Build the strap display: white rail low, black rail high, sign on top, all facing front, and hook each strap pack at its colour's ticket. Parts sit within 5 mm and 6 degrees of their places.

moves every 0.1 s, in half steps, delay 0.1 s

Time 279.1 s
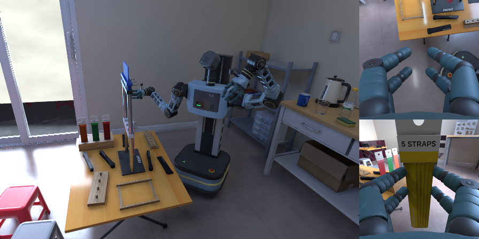C524 R402644690432497427427500568035t518474630i519526630m481526631r481474631e490674681 L567581509447584488478500598022t519519631i519481631m481480631r481519630e642588546

R531484382502476498500
R536480366502472498500
R539478358502470498500
R541476355502470498500
R543474353502470500500
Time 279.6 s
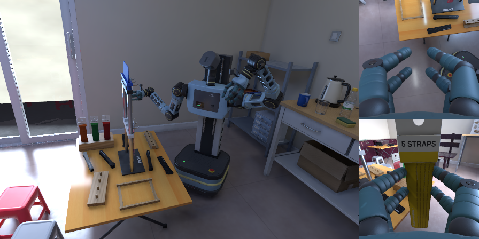C524 R408641666444500417417500556035t518474630i519526630m481526631r481474631e494678673 L567581509447584488478500598022t519519631i519481631m481480631r481519630e642588546

R543474353502470500500
R545472355502468500500
R545470355502468498500
R547468357502468498500
R549464357504470498500
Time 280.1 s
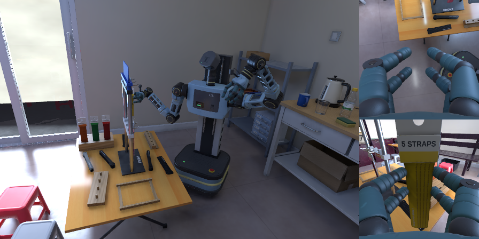C524 R415637641458501409409499542035t518474630i519526630m481526631r481474631e495680668 L567581509447584488478500598022t519519631i519481631m481480631r481519630e642588546

R551460359504470498500e478502470
R553456359504472498500e472500472
R552454361504472498500
R554452364504474498500
R556450366504476498500
